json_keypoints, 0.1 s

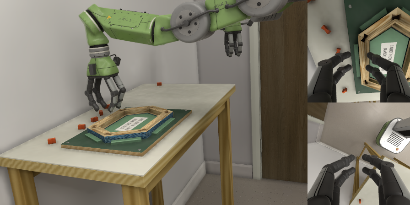R 300 -510 111, 0 0 -100, -47 88 0, 17, tips 18 -17 147, 18 16 147, -18 16 146, -18 -17 147. L 529 170 61, -1 0 -100, -100 10 2, 38, tips 18 27 146, 18 -27 147, -18 -26 147, -18 26 147. Base. Camera -62 1024 326, 44 -86 -25, -90 -43 -9
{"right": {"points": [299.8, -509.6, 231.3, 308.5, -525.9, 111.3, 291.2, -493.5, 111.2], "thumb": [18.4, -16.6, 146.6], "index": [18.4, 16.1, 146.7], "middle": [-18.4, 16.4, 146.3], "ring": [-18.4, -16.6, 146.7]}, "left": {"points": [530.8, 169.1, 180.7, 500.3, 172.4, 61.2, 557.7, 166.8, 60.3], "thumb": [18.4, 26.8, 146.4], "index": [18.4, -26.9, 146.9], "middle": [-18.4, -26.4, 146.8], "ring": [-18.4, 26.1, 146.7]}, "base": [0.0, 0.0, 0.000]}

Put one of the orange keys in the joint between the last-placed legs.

{"right": {"points": [300.5, -509.8, 231.0, 309.1, -525.9, 111.0, 291.8, -493.6, 111.0], "thumb": [18.4, -16.9, 147.0], "index": [18.4, 16.4, 146.8], "middle": [-18.4, 17.0, 146.9], "ring": [-18.4, -16.6, 147.0]}, "left": {"points": [569.7, 169.8, 179.1, 545.9, 175.9, 59.3, 591.1, 163.8, 58.9], "thumb": [18.4, 23.8, 146.3], "index": [18.4, -24.9, 145.9], "middle": [-18.4, -24.4, 145.8], "ring": [-18.4, 24.1, 145.7]}}
